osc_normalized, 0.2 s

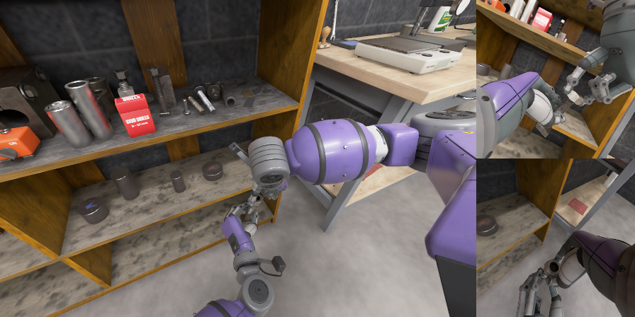R 449 -290 631, 14 29 -95, 12 -95 -27, 18, tips 15 21 124, 15 64 125, 6 44 63, -10 42 56. L 461 -266 585, 48 -81 -33, -86 -37 -35, 13, tips 17 -26 125, 24 -55 126, 7 -53 125, -11 -44 55. Head -36 42. Camera 215 -49 1084, 60 -44 -67, -59 -81 0

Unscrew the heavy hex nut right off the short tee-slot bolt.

[0.000, 0.004, 0.000, -0.001, -0.006, 0.033, 0.93, 0.000, 0.000, 0.000, 0.000, 0.000, 0.000, 0.000, 0.000, 0.000, 0.000, 0.000, 0.000, 0.000, 0.000, 0.000, 0.000, 0.000, 0.000, 0.99, 0.000, 0.000, 0.000, 0.000, 0.000, 0.000, 0.000, 0.000, 0.000, 0.000, 0.000, 0.000, 0.000, 0.000]
